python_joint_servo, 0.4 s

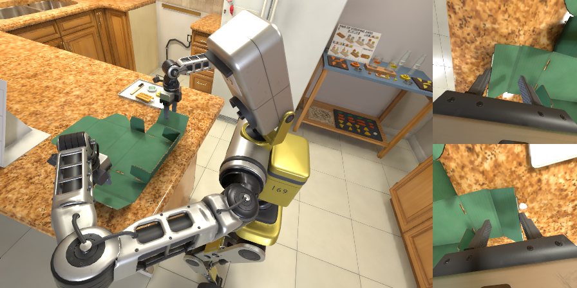R joints 113 55 -111 106 -76 82 -129, 431 -242 66, 1 6 -100, -5 -100 -6, 61. L joints 107 49 -105 100 -77 84 -134, 454 217 66, 0 -5 -100, -5 -100 5, 60. Torso joints 390. Base. Camera 77 496 677, 11 -71 -69, -95 -28 13
right.servo_j([1.975, 0.957, -1.937, 1.849, -1.324, 1.435, -2.254])
right.gripper.move(0.061)
left.servo_j([1.876, 0.851, -1.831, 1.743, -1.344, 1.471, -2.339])
left.gripper.move(0.060)
torso.move(0.390)
base.move(0.000, 0.000, 0.000)

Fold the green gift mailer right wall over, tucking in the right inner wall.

right.servo_j([1.955, 1.006, -1.941, 1.837, -1.336, 1.425, -2.312])
right.gripper.move(0.060)
left.servo_j([1.855, 0.901, -1.834, 1.739, -1.356, 1.457, -2.394])
